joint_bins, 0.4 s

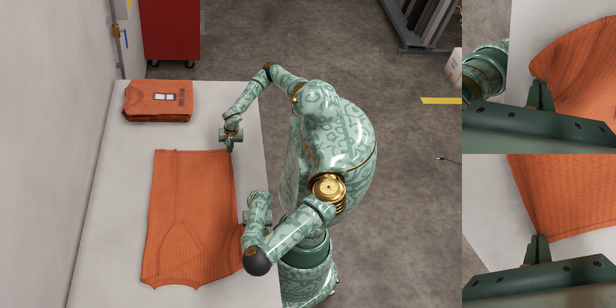R joints 48 70 -73 121 -145 88 -62, 339 -325 34, 0 0 -100, 100 -1 0, 3. L joints 82 41 -113 138 86 -92 40, 260 148 68, -2 0 -100, 100 0 -2, 4. Torso joints 349. Base. Camera 473 1066 1563, -7 -66 -75, -100 4 5

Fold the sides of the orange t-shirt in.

141 128 133 128 135 143 118 10 158 133 141 131 169 125 117 14 128 128 128 128
